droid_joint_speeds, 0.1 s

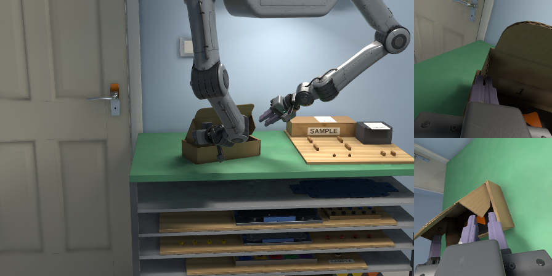R joints -3 52 -69 107 29 -17 84, 334 -166 992, 72 38 -58, -8 -78 -62, 20. L joints -19 3 -42 71 51 20 24, 363 113 957, 98 9 -19, 10 -99 7, 2. Torso joints 710. Base. Camera -1380 852 1442, 88 -40 -25, -41 -91 0

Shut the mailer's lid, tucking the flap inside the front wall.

[0.49, 0.44, 0.25, -0.23, -1.63, 1.30, 1.92, 0.79, 0.00, 0.00, 0.00, -0.01, 0.00, 0.00, 0.00, 0.97, 0.002, 0.000, 0.000, 0.00]
